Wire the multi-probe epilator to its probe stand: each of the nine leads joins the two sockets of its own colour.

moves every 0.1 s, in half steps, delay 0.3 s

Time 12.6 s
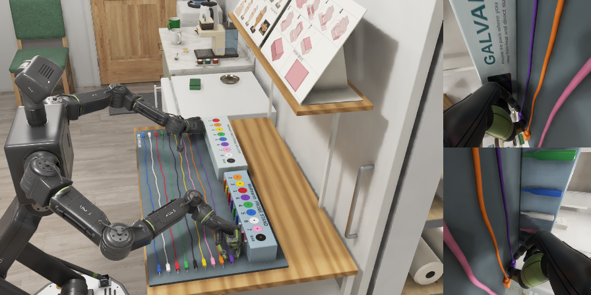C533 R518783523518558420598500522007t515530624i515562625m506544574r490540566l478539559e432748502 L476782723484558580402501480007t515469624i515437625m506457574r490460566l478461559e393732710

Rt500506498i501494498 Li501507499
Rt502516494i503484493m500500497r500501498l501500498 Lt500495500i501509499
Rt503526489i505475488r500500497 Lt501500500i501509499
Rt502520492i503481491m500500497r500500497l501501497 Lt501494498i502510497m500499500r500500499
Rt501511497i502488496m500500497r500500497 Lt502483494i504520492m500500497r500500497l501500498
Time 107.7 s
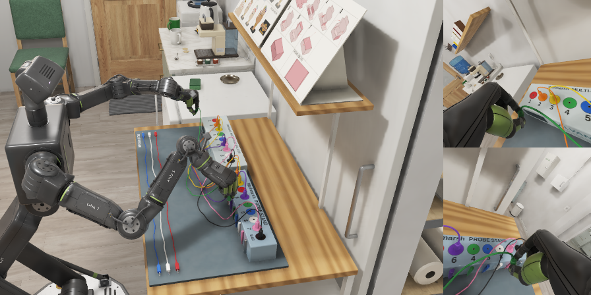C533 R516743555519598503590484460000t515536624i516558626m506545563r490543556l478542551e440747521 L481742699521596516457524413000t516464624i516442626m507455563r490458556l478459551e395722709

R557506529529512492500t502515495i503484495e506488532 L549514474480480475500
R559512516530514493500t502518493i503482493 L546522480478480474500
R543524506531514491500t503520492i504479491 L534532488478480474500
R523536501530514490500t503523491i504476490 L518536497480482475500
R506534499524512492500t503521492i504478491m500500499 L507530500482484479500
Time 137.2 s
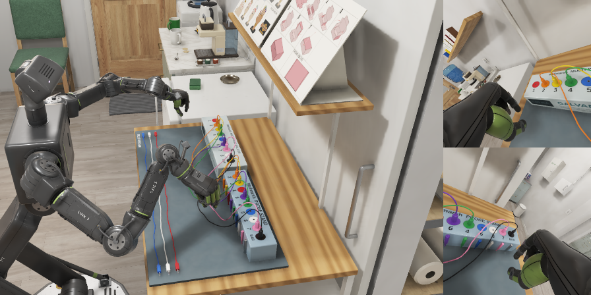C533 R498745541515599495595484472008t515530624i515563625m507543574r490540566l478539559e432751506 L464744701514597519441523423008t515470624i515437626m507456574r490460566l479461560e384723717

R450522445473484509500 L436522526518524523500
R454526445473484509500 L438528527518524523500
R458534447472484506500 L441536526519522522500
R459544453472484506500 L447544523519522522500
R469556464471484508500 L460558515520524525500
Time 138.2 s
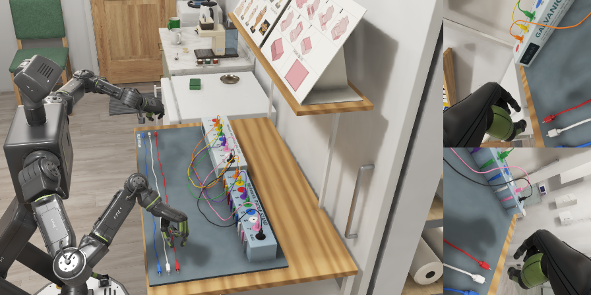C533 R474765513512583446599494512008t515530624i515563625m507543574r490540566l478539559e404749476 L433764714488583555406509466008t515470624i515437626m507456574r490460566l479461560e355724726

R497514501491494504500 L498514499506508509500
hold
R498498499500500500500
hold
hold
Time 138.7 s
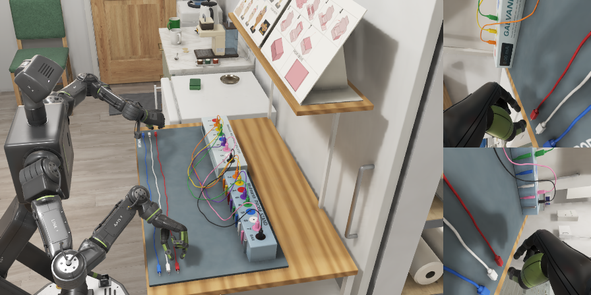C533 R474774513514574435598501521008t515530624i515563625m507543574r490540566l478539559e403750476 L433773714486574566402499479008t515470624i515437626m507456574r490460566l479461560e357727726

L498498499
R497498501
L499498497
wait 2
L497498501
hold
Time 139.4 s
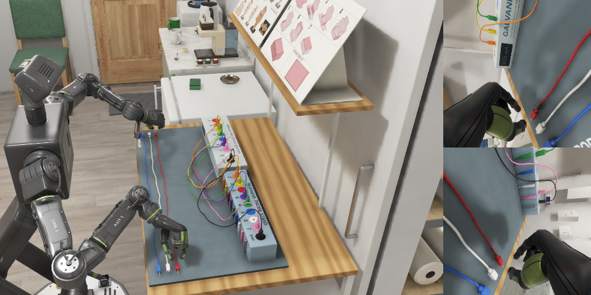C533 R474774513514574435598500521008t515530624i515563625m507543574r490540566l478539559e403750477 L433773714486574565402499479008t515470624i515437626m507456574r490460566l479461560e357727725

R497506501492500497500 L497508501507500500500
R497522501480498494500 L497522501519502503500
R499534502473498495500 L498532499527502505500e537518490
R499536502471498493500 L498536499530502505500
R502528504477498495500 L503526499522502502500
R505514503 L507512500511500502500
R506506502 L506508502
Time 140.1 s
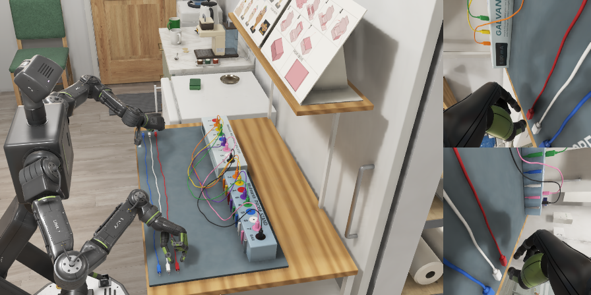C533 R474779513517563425597500522008t515530624i515563625m507543574r490540566l478539559e404755479 L433778715485564576402500480008t515470624i515437626m507456574r490460566l479461560e363730724

R503510499 L503512499
R500510500 L498512499
hold
R497502501t500501500i500499500
Rt501505499i501495499m500500498r500501498l501500499 Lt501499500
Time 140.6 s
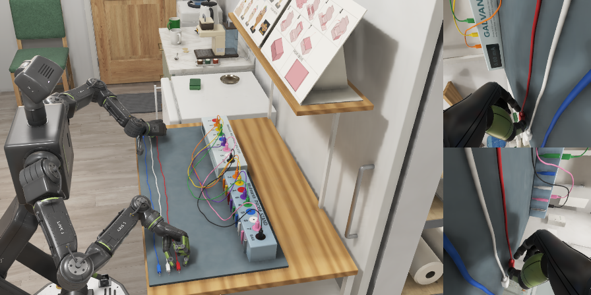C533 R476783514519557420597501523008t515530624i515563625m507543574r490540566l478539559e405758481 L435782715484557581402500480008t515470624i515438625m507456574r490460566l479461560e366733723

Rm500500497r500500497l501500497
Rt500503500i500495500m500500501r500500501l500500501 Lt501495500i501505500
R497500501t500502501 L497502501
Rt500502501i501495500l500500502 L497500501t501495500i501506500
Rt500503500i501493499 Lt500495500i501508500
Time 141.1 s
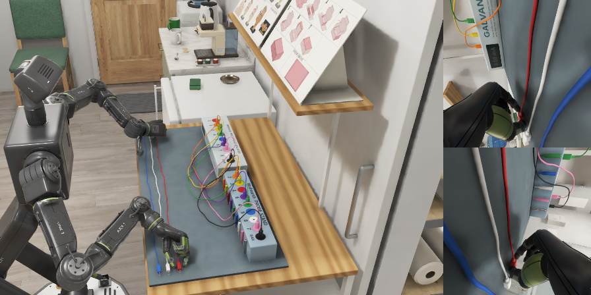C533 R476783514519557420597500523005t515533624i515563625m507544572r490540564l479539558e405758481 L434782715484557581402501480008t514470624i515437626m507456574r490460566l479461560e366733723

Rt500505500i501492499 L496502500t500495500i501508499
Rt500501500i501495499 Lt500495498i501508497
R497492498503502499500t501511496i502486495m500500498r500500498l501500499 L494496501497500501500t502485494i504519492m500500497r500499498l500500498
R495476497506504499500t503521491i505476490m500500497r500500497l501500497e505488496 L494486501494498498500t503476489i505528487r500500497
R497452498510508495500t503525489i505475489m500500497r500500497e510484495 L496468500488494493500t504473488i506530485m500500497r500500497l501500497
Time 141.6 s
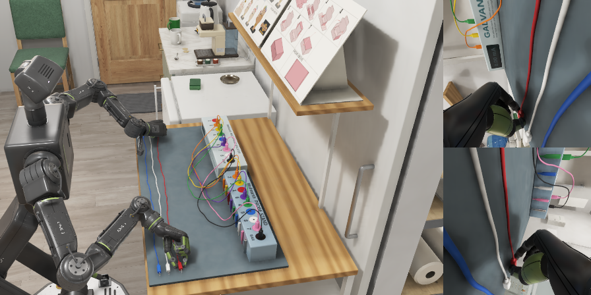C533 R476783514519557420597500523001t515536625i515561627m507543575r490540566l478539560e405758481 L435782715484557581402501480001t515465625i515441627m507456574r490460566l479461560e366733723

R498430499520514491500t502517494i503484494m500500497r500500497l501500497 L497448501482490487500t503480492i503523490m500500497r500500497
R507420507526518488500t501512496i502487495m500500497r500500497 L501438503479488484500t502489496i501515494m500500497r500500497l501499497
R520420525527520487500m500500497r500500497l500500498 L501434506477486483500i503515495m500500497r500500497
R533430542527520487500m500500497r500500497l500500498 L510436506476486482500m500500497r500500497l500500498
R540440553530520486500m500500497l500500498 L525442509475486479500t502487496i502514495m500500497r500499497l500500498
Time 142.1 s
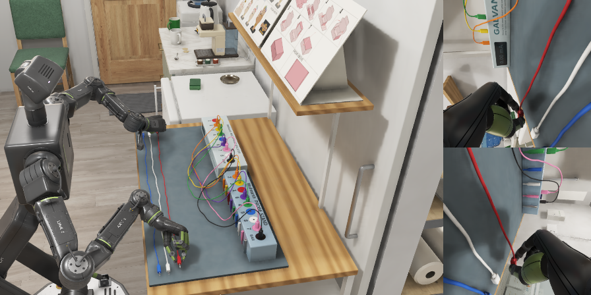C533 R475774514516563424598495517000t515537624i516558626m507544571r490540563l479539556e407755481 L434776715485565575403504476000t514463624i516442626m507456570r490460562l479461557e363730724

R542450560530518486500m500500497r500501497l500501498e568472553 L536448511477486481500
R542456557526518488500e567418521 L537454512477486483500t503487496i502514495m500500497r500499498l500499498
R541458552525518487500t502515495i503485495m500500497l500501498e559402511 L539458510477488483500
R541458555527518487500t502518493i503482493r500501499e552420526 L543458511478488482500e515486495
R542458560530520486500t503521492i504479492m500501498l500501499e547442542 L545458512477486481500m500499498r499499499l500499499
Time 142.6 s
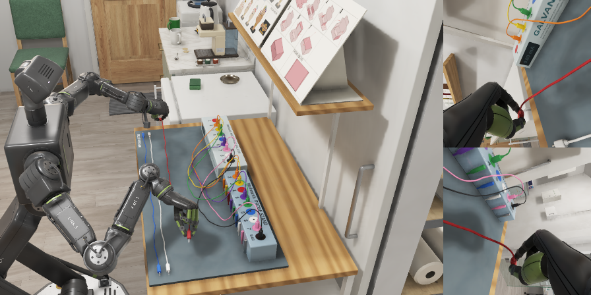C533 R484757526513580442598481495000t515537624i516558626m507544566r490540559l479540553e422755494 L440761716489582557408513462000t515464624i516443626m507456566r490459558l479460553e361725725

R544460566530520486500t503523490i504477489r499501499e544458554 L548460514475486479500
R543464567530518486500t504525489i503474488r499501499e538472560 L550464515477486481500
R542466569528518485500t506526488i500472486r500501499e535476565 L550466515477486481500
R540468571528520485500t508526488i503473486r500501499e531478567 L551468513475486479500
R537472573530520486500t508524490i504476489 L551472513477486481500
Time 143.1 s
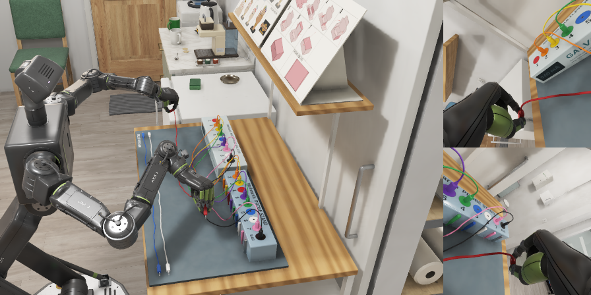C533 R497747543514591461592474472000t513538624i521558626m507545563r490542557l478541551e436735503 L452751719498593536417518447001t515465624i516443626m507455563r490458556l478459551e366722724

R534476574530520486500t508526488i504473487 L552474514477486481500
R533482575528520485500t508527488i505473487 L554482513477486481500
R533484575528520485500 L555488514477486481500
R536486575530518486500 L555492514477486481500
R540488571530518486500 L556498512475486479500t502486496r500499500
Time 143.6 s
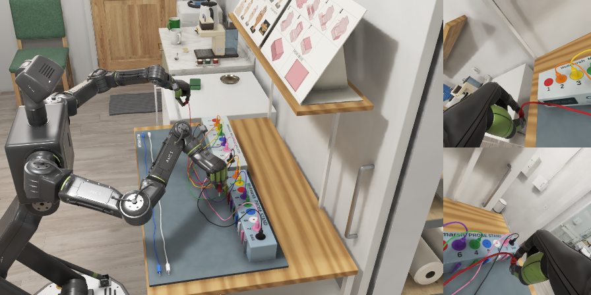C533 R509740566522597485580474446000t515537624i517558626m507545563r490543556l478541551e445730527 L469743723513598512429518431001t515465624i516443626m507455562r490458556l478459551e375722721

R551492561528520485500 L556504512475486479500t503483494i503517493
R560500547528520485500 L555508514477486481500t503480493i504520492
R561522527528520485500t502527487 L552516512477486481500t503477491i504523490
R551546509528520485500e495514523 L544524509477486481500t504475489i500526487
R525560497530520486500 L529532507477486481500t507476489i497527486
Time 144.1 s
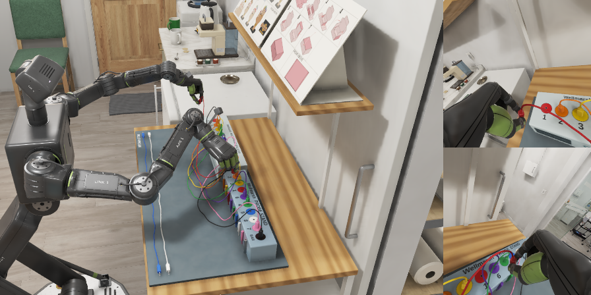C533 R520737585532595504567481428000t517537624i516558626m507545563r490543556l478541551e447728543 L484743726528596494441512420000t516464624i516443626m507455562r490457556l478459551e382724718

R504558493528518485500t502526488i505474488 L517534503477486481500t509483494i502518493r500499499e498520499
R494546494525516487500t501518493i503482493m500500499 L506528502482488484500t508487496i501513496
R494530494517512492500t500512496i502488496 L502518501487492487500i501513495
R495514497508506495500t499512496i502486495
Lt501487496
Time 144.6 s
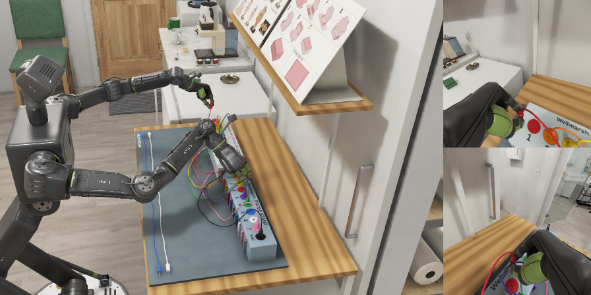C533 R531750590548585523549496413000t517537624i516558626m507545563r490543556l478541551e445737547 L496751729548585477454502411000t515464624i517443626m507455562r490457556l478459551e385729715

L499496497500500500500
hold
hold
hold
Lt499486495
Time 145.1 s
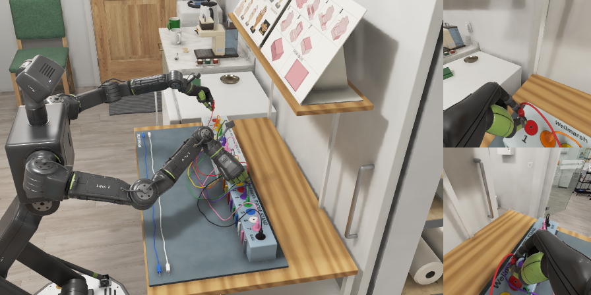C533 R531753590551582526545500411000t515536624i516558626m507545562r490543556l478541551e444739547 L496753729552582475456500410001t518465624i516443626m507455562r490457556l478459551e385731715

R499498497 L496496495
hold
R498498496
hold
hold
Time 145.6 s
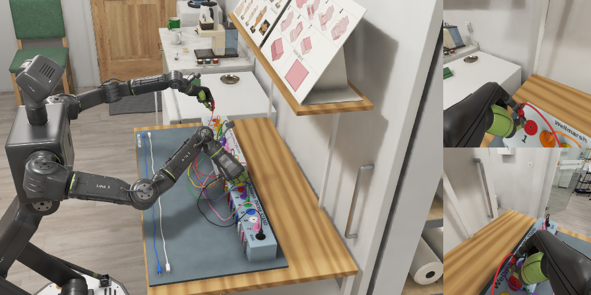C533 R531753590551582525545499411000t515536624i516558626m507545562r490543556l478541551e445739547 L496753729552582475456500410000t517464624i516442626m507455562r490457556l478459551e385731716

R489510502 L506506487
R480520509 L514516478
R479520510 L517516473
R483514508 L514510478
R488510504 L509506486
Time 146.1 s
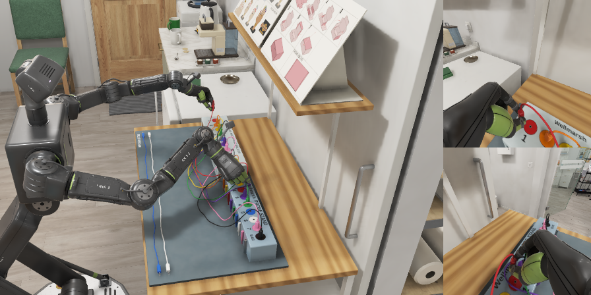C533 R530753590551582526545499411000t515536624i516558626m507545562r490543556l478541551e444740547 L497754728552582475456500410000t516464624i516442626m507455562r490457556l478459551e385731715

R493510500 L503508492
R496512500 L498510496
R497512498 L497510498
R498514496 L498510499
R498514496 L498512499
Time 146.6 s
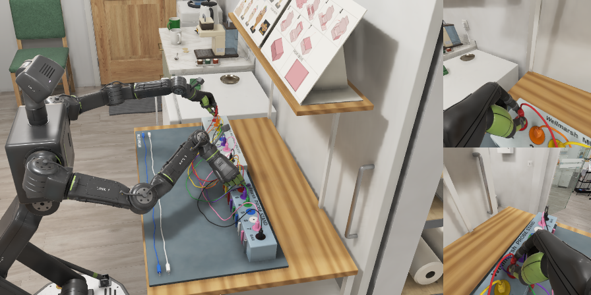C533 R527758592551582526545499411000t515536624i516558626m507545562r490543556l478541551e443744547 L500758724552582475456500410000t516464624i516442626m507455562r490457556l478459551e388733713

R498510496t502515495i503484494 L498508496
Rt501518494i503482493 Lt500484494i503517493
R501506498t502520492i504479491 Lt501482493i504520492
Rt502523491i505476490 Lt501479492i504523491
Rt502525489i505474488 Lt501477490i504525488
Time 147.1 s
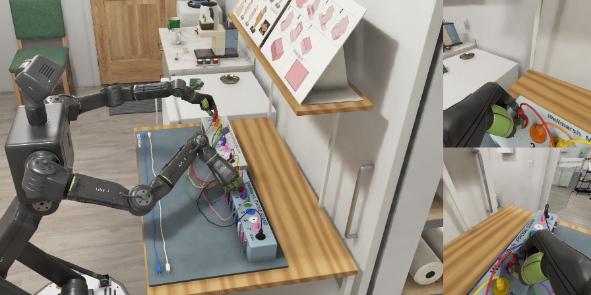C533 R526761592551582526545499411000t516537624i516558626m507545562r490543556l478541551e443745546 L500760724552581475456500410000t517464624i516442626m507455562r490457556l478459551e388734713

Rt503528487i506472486 Lt501474489i502528486
Lt503473488i504529485
Li506529486
R498516499 L499514497
R498530499 L498526496
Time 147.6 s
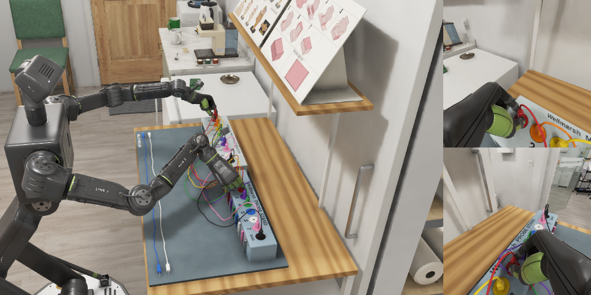C533 R527761592551582526545499411000t516537624i516558626m507545562r490543556l478541551e443745547 L500761724552581475456500410000t515463624i516443626m507455562r490457556l478459551e388734713

R500528500 L498528496
R501524498501500503500
hold
hold
R500512500t501527488 L500510496t501476490i505526488
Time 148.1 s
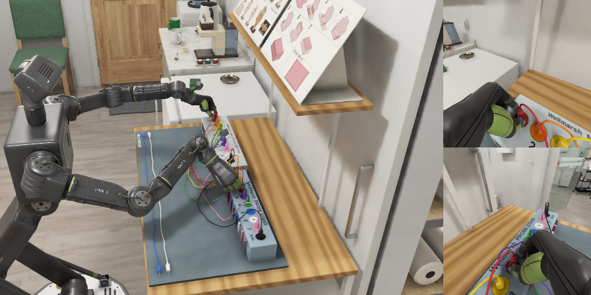C533 R526762592552581526545499411000t517538624i516558626m507545562r490543556l478541551e442746547 L500762724553581475456501410000t517463624i516443626m507455562r490457556l478459551e388735713

R500504500t500523490i505476489m500500502r500500501l500500501 L500502496t500489496i502512496
R502504501t499510496i502488495m500497504r500500503 L500502496t500501500i500499500
R500502500t498498500i500500499m499499506r500498508l501498505 L500500496t501502500i500497500
R498492499t498495501i500503500m499500509r500498505l501498504 L499490494t500503500i499497500
R498478499r500499503e506484499 L500476496t500502500
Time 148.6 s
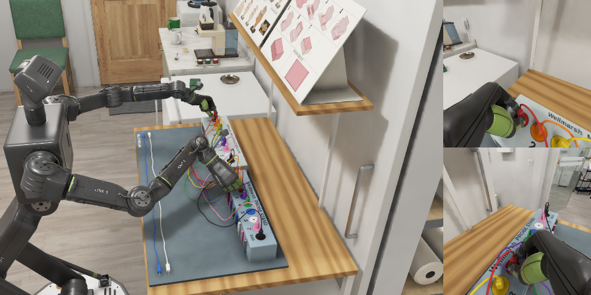C533 R527762592552582526545500411000t517538624i516558626m507545563r490543557l478541551e442746547 L500762724552581475456500410000t516464624i516442626m507455562r490457556l478459551e388735713

R498466499t498496500m500500505r500500502l500500502 L500464496i500499500
R498466496t499499500m500500502 L499464494t499500500m500501503r500502502l500501501
R496476495r500500502l500500502 L496476495m500501504r500501504l501503503
Rt500501500r500500502l500500502 L498490496m500501508r500502507l501502505
Lm499500505l501501503
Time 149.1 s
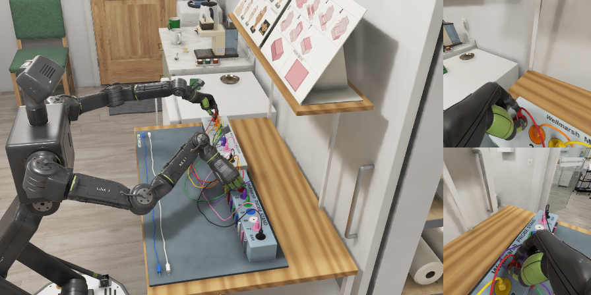C533 R527759593551582526545500411005t515532625i516561625m506543573r490541563l478539556e443744546 L501759724552582475456500410005t516467624i515439626m507455562r490457556l478459551e388734713

Rl501500501 Lr500500504l500500502
Rl501500501 Li500501499m500500502r500500502l500500502
Lm500500502r500500502
Rt500506500i500495500 Lt499496501i500506500m500500504r500501503l501500503
Lt499496500i500504500r500501502
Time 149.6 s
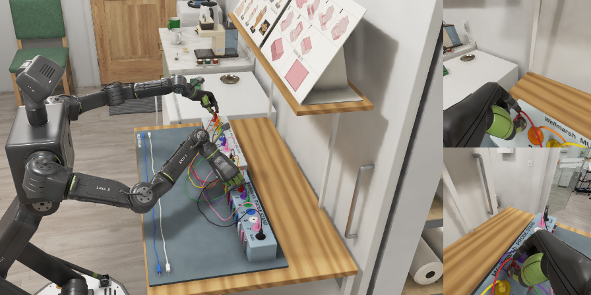C533 R527756592551582526545500411005t515532625i516561625m506543574r490541566l478539559e444742547 L501756724552582475456500410005t516467624i516439626m506456570r490459563l479461556e389733713

Rt500505500i500495500 Lt500495500i501505500
Rt500505500i500495500 Lt500494500i501506500
Rt500505500i501494500
Rt500502499i500497499 Lt500498499i500504498
Rt501508497i502491497m500500498r500500498l500500498 Lt500492497i501509497m500500498r500500498l500499498
